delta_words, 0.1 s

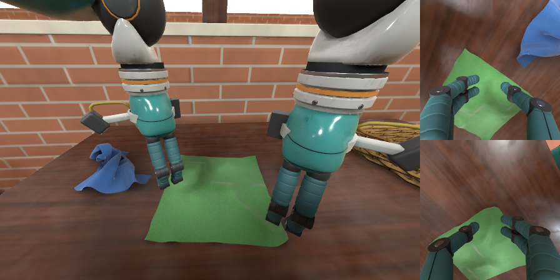R 113 181 140, 0 100 3, -52 2 -85, 37, tips 0 -28 146, 12 26 147, -12 26 147. L -89 181 209, -1 100 1, -53 -1 85, 37, tips 0 27 146, 12 -26 147, -12 -26 147. Base. Head 0 29. Camera 260, 0 48 88, 100 0 0

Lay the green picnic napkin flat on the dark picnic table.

R left 10 away 2 tipnear 1 cw 9 open 1t500500500i500500500m500500500 L right 6 up 2 away 32 tipnear 1 ccw 10 open 1t500500500i500500500m500500500
